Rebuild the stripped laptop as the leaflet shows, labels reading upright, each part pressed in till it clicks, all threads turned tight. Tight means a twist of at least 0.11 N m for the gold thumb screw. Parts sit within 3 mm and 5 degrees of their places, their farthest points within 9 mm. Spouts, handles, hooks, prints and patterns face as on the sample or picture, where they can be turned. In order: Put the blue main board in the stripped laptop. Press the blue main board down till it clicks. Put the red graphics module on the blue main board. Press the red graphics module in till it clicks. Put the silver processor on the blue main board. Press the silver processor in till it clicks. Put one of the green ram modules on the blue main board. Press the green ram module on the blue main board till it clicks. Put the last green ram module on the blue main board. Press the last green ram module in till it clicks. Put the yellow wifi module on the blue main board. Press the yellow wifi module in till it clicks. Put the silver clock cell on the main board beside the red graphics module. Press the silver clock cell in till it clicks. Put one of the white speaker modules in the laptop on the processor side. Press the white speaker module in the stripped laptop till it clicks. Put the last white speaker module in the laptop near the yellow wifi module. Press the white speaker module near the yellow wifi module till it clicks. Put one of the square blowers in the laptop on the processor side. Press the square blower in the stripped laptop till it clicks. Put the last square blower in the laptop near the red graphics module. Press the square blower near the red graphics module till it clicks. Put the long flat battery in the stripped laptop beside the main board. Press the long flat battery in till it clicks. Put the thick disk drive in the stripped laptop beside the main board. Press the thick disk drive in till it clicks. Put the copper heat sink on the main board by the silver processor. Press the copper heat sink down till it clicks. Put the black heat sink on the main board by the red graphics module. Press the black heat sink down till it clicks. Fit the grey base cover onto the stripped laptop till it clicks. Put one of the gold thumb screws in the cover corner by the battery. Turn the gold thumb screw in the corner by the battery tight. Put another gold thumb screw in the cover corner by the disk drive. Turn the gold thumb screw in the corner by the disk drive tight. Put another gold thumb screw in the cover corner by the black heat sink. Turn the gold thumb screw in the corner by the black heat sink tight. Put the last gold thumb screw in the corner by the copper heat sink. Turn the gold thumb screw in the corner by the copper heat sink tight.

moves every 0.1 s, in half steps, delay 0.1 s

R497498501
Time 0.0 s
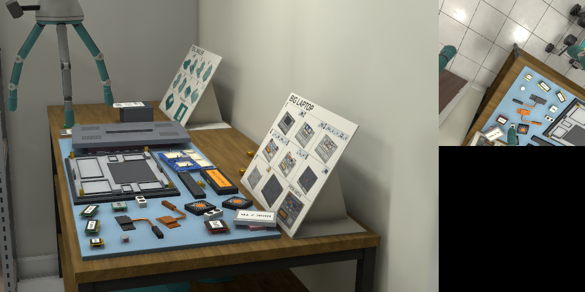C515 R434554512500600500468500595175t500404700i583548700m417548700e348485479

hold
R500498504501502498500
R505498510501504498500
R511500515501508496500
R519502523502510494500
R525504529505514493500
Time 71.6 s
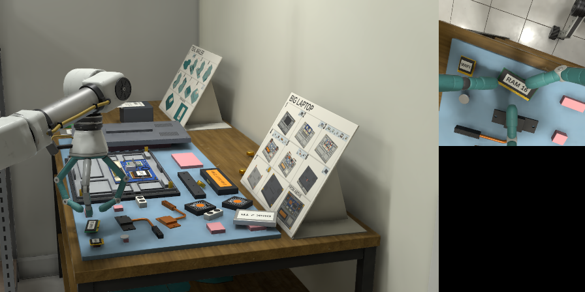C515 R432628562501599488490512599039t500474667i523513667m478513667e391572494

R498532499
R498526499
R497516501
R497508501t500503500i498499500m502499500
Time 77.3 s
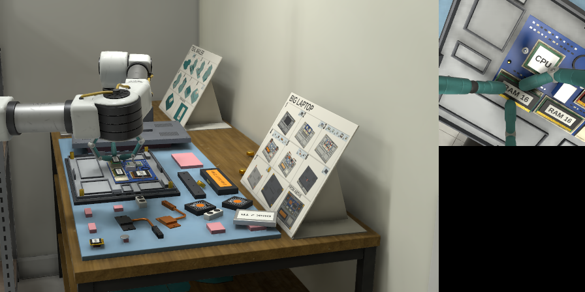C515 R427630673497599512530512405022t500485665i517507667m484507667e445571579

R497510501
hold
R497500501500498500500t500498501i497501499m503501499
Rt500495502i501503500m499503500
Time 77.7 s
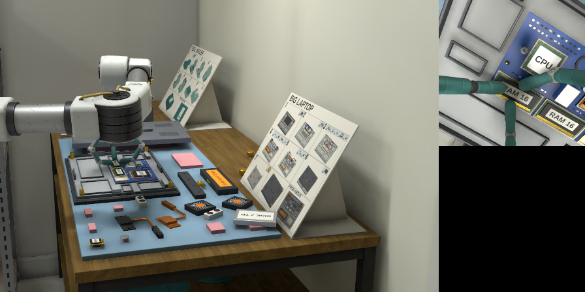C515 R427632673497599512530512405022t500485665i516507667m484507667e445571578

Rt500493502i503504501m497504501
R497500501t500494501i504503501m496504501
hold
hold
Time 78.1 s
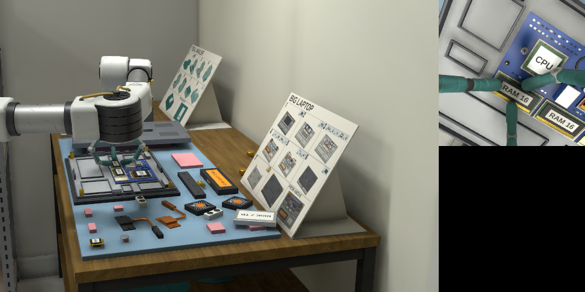C515 R427633673496599512530512405031t500478667i519511668m481511667e445572578

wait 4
R497500501
hold
Rm498501500
hold
Rm498501501
hold
R497494501t500505500i495498500m503498501
R497488501
R497484501494502498500t500505500i499500499m504498500
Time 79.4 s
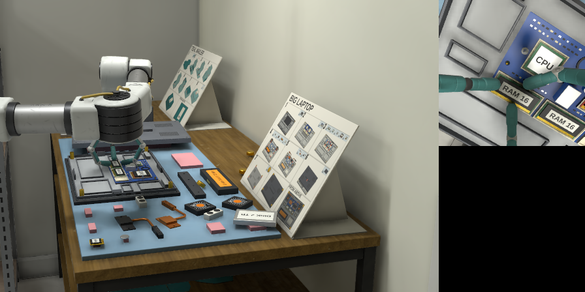C515 R427633673496599511530512405033t500478667i520511668m480511667e445572578

R497486503481502495500t500505500i502501499m504498500
R495490502477500493500t500505500m504498500
R496496500483500493500t500505500m504498500
Rt500505500m504497500
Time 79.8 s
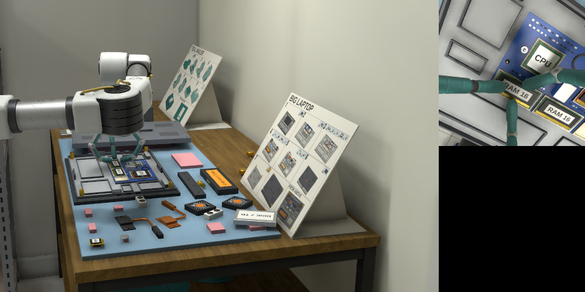C515 R427631673498600503530503405023t500485667i519511667m485509667e445568584

R499500497498500499500t500505500m504497500
Rm504498500
R497502501t500502499i497498499m503499499
R497504501t500508495i489493495m509495494
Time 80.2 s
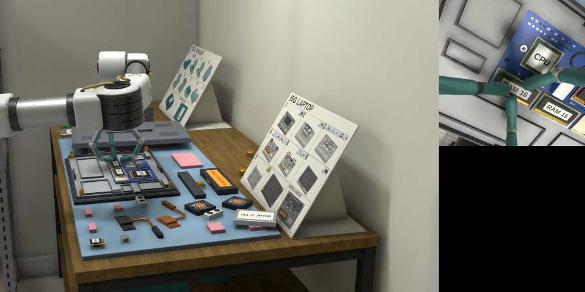C515 R427631672500600500530500405015t500491667i519511667m490505667e444567586

R497508501t500500501i496498500m502499500
R497512501t500498502i497499502
R497518501i498499503
R498524499m499500501
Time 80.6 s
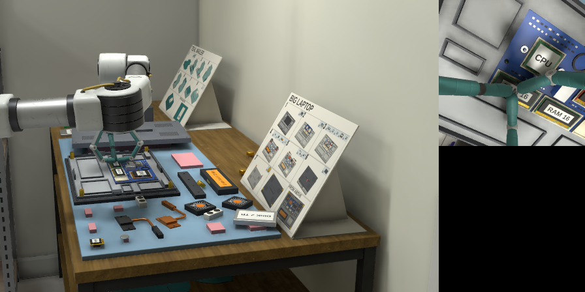C515 R427632672500600500530500405007t500493667i513508666m494504667e445568586

R498532499i496497501
R498536499i497498501
Ri497498502
R500524500t500502500i496497499m505496499
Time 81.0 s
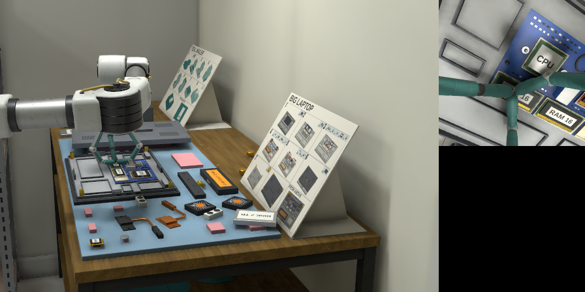C515 R427633672500600501530501405004t500494664i509506665m494504665e445569585

R499508497t500508497i490494495m511492495
R499500497t500512494i485491492m516490491
hold
R498498499t500509496i488494494m513493494
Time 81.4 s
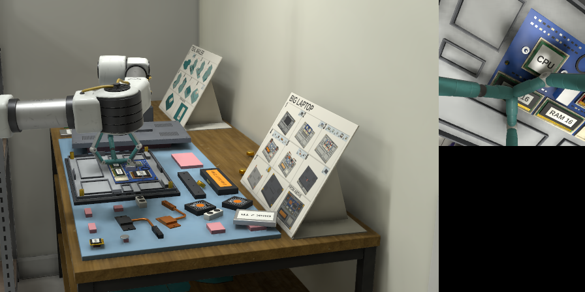C515 R427634672499600500530500405000t500496663i506503664m495502664e445569586

Rt500506498i491496496m510495496
Rt500504498i494497497m508496497
Rt500502500i496498499m505498499
R497494501t500499500i498499499m503499499
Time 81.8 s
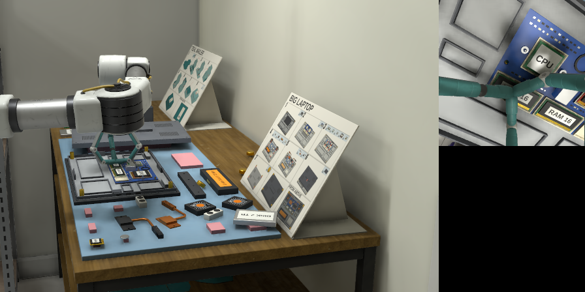C515 R427633672500600500530500405000t500496664i506503665m495503665e445569586

R498484499t500491502i505503501m495503501
R500472489500508500500t500482503i513508502m485508502
R503458471500518500500t500481502i516509502m483510502
R508460441500538500500
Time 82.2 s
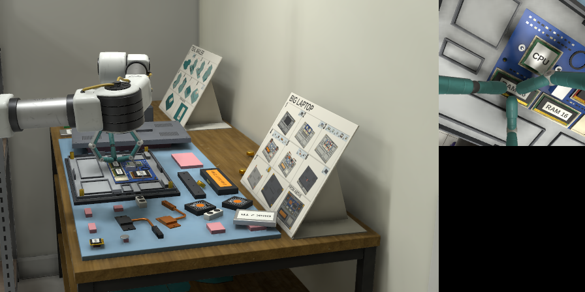C515 R427630671499600500528500404022t500482667i515509667m486508667e445568585

R515472412500560500500
R519486387500578500500
R523494376500588500500e483496369
R522498373498592499500
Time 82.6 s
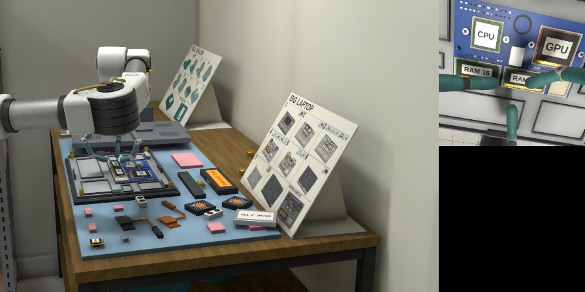C515 R430626654500600501490501401039t500474667i523513667m478513668e444566570

R522498373497594501500
R522498373497594501500
R522498373499594502500
R522498373498594499500
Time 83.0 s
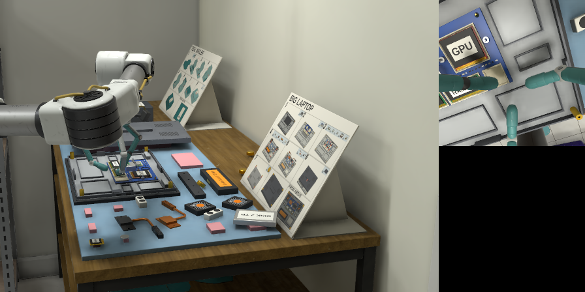C515 R434626631500600501436501423040t500474667i523513667m478513668e438566546

R522498373498594499500
R522498373497594501500e423504384
R522498373499596502500
R518498372499596502500
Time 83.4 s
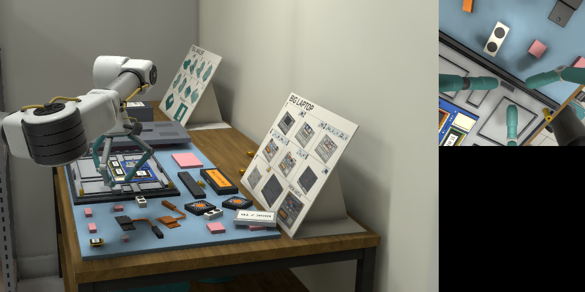C515 R439626607500600501404500473040t500474667i523513667m478513668e426567523

R514498372498594499500
R509498373498594499500
R501498371498594499500
R495498371497594501500
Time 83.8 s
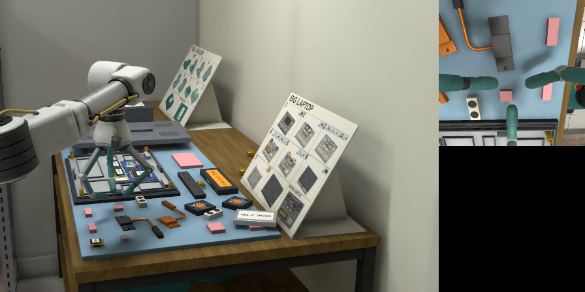C515 R441626584500600501405500532040t500474667i523513667m478513668e408569505

R491498370497594501500
R491498376497592501500
R492496383498590499500
R493496398498578499500
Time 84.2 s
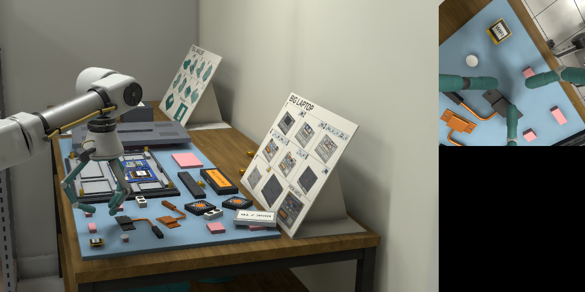C515 R440626560500600501439500579040t500474667i523513667m478513668e388572492

R493498414498560499500e433514474
R493498435500538500500
R494498455500520500500
R496496473
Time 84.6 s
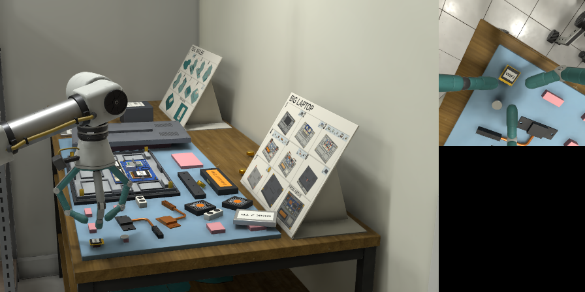C515 R439626544500600501472499596040t500474667i523513667m478513668e373574487

hold
hold
hold
hold
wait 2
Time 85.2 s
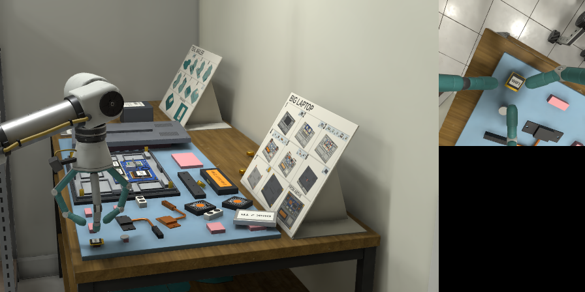C515 R439626542500600500472500596040t500474667i523513667m478513668e372574487

R499496502
hold
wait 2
R497508503
R495520502
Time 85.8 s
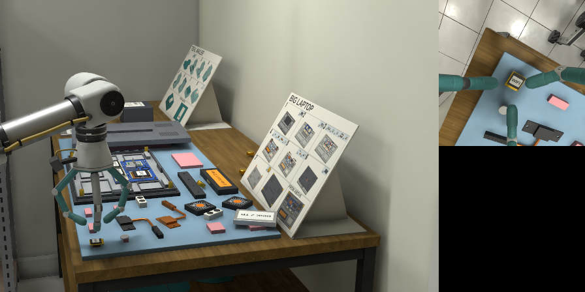C515 R439626542500600500472500596040t500474667i523513667m478513668e372574487

R496532500497502501500
R496534500
R497532501
R497526501
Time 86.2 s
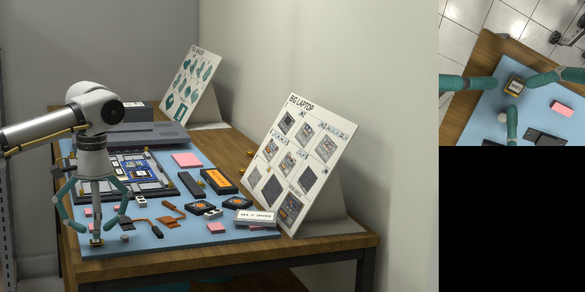C515 R439632542500600499473501596040t500474667i523513667m478513668e371574486

R497516501
R497508501t500502500i497499500m502498500
Rt500508500i493496500m507496500
Rt500501500i499500500m501499500
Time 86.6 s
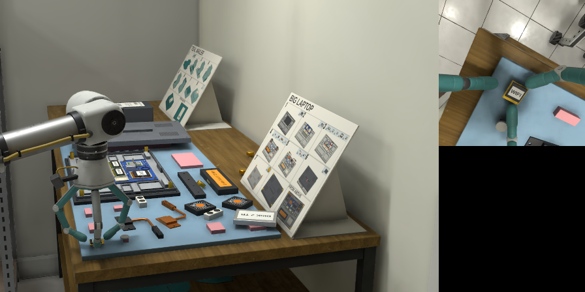C515 R439635542500600499473501596039t500474667i522513667m478513668e371574486

Rt500503499i496498498m504498498
Rt500502500i498499500m502499500
Rt500504500i496498500m504498500
Rt500504501i497498501m504498501
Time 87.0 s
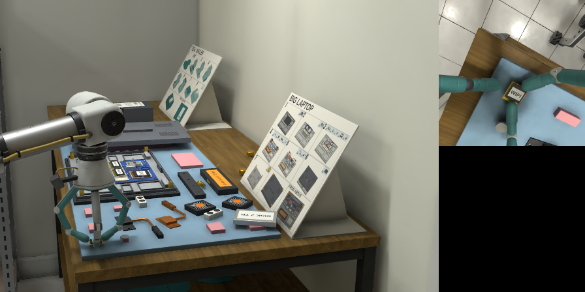C515 R438635542500600499473501596027t500479667i517510666m483510667e371574486

Rt500504500i501500500m500501500
Rt500501500i498499499m502499499
Rt500501499i496498498m504498498
Rt500500499m504498498
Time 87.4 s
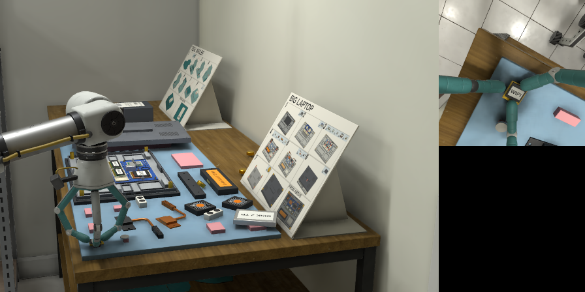C515 R439635542500600499473501596024t500484667i517509667m484509668e371574486

Rt500502499i495498498m505498498
R497494501
R497488501
R499476504
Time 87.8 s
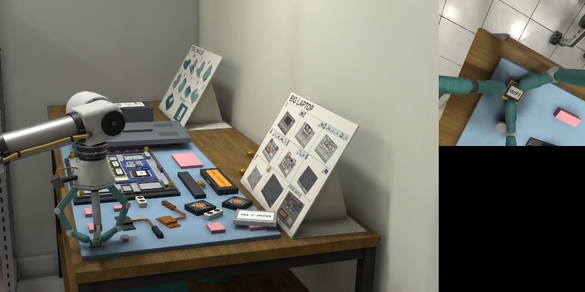C515 R438635542500600499473501596022t500485666i517508667m484508667e371574486

R497464507
R497458518500498500500
R495462535500492500500
R497470551500478500500
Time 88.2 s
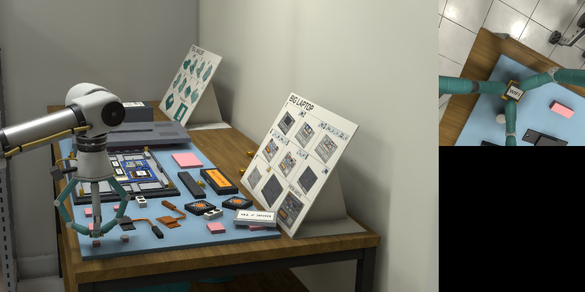C515 R438630543500600499473501596021t500485666i517508667m484508667e372574487

R497480563500458500500
R497486574500440500500
R495492584500424500500
R495496590500416500500
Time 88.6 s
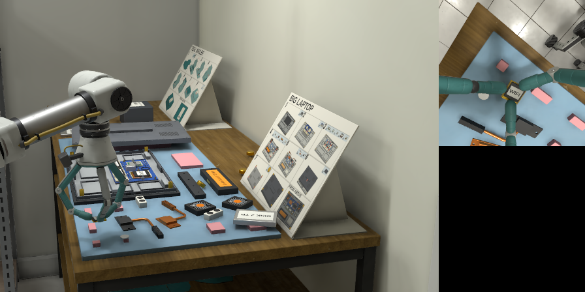C515 R438626555500600499447501585021t500485666i517508667m484508667e384572491

R494498592502410501500
R493498594502410501500e572488537
R493498594502410501500
R495496595501410498500
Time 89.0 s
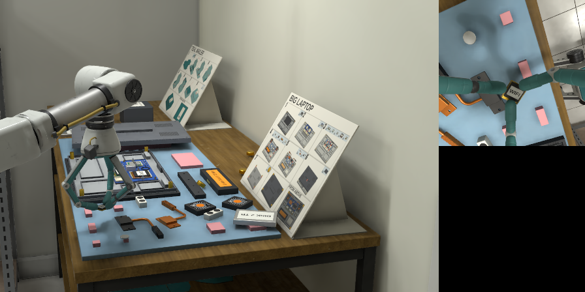C515 R438626570500600499413500550021t500485666i517508667m484508667e394571495

R495498595501410498500
R495498595500410500500
R493498594500412500500
R493498594502412501500e566490562
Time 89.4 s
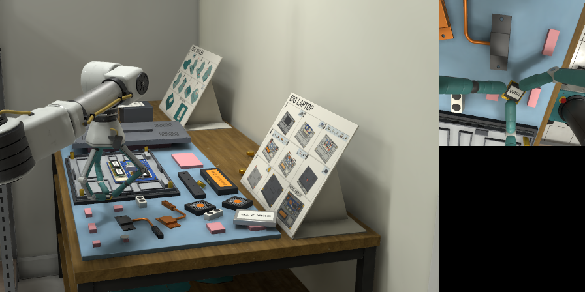C515 R438626589500600499401500488021t500485666i517508667m484508667e413569508

R493498594502410501500e562488565
R495496595502410501500
R495496595501410498500
R495498595501410498500
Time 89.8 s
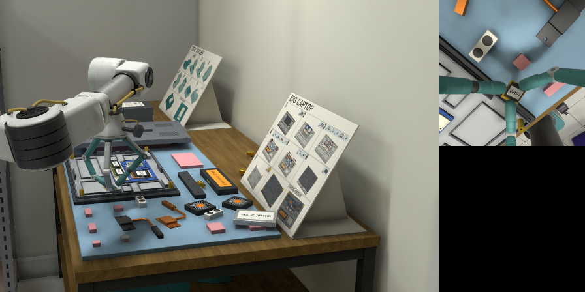C515 R437626606500600500423500437021t500485666i517508667m484508667e425567522

R495498595500410500500
R494498592502412501500e545496578
R495498588502412501500
R494496581503412499500
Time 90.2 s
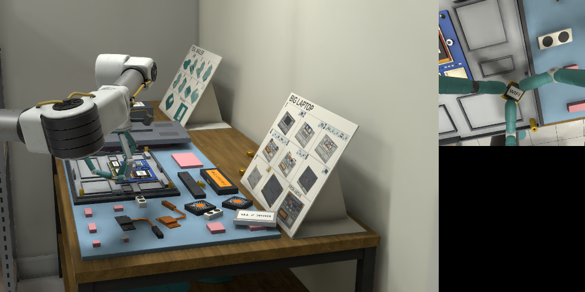C515 R437626621500600500462500407021t500485666i517508667m484508667e433566534

R494498575501416498500
R496498565501428498500
R496498554500444500500
R497500542502464501500
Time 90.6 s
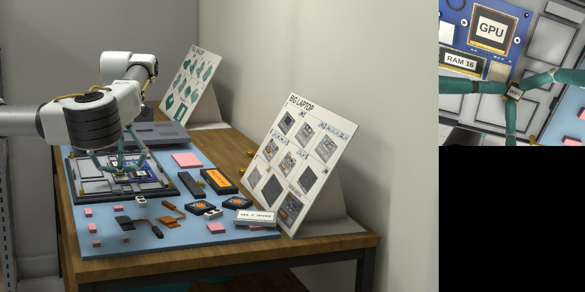C515 R436626635500600500514500401021t500485666i517508667m484508667e439566548

R497504529502482501500
R497504518
hold
hold
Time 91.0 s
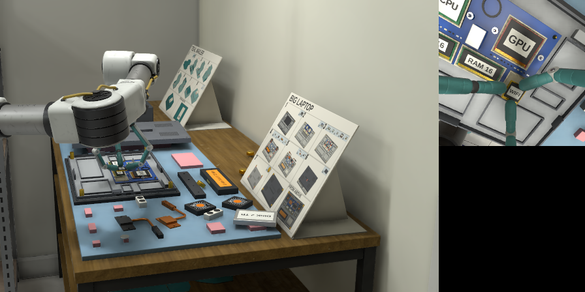C515 R436627641500600501529501404021t500485666i517508667m484508667e441567553

R497498503
hold
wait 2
R498506499
R499514497498502499500
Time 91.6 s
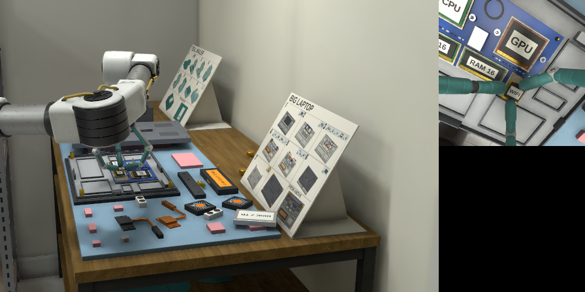C515 R436627642500600501529501404021t500485666i517508667m484508667e441567554

R501520498
R501520498498502499500
R498518499
R498516499
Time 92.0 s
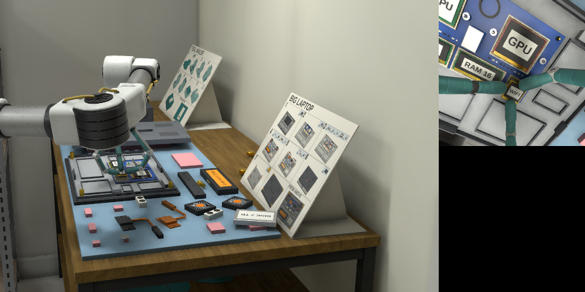C515 R437630641500600500528500404021t500485666i517508667m484508667e441568553

R497510501
R497506501
Rt500498500i497500499m503500499
Rt500494501i501503500m499503500
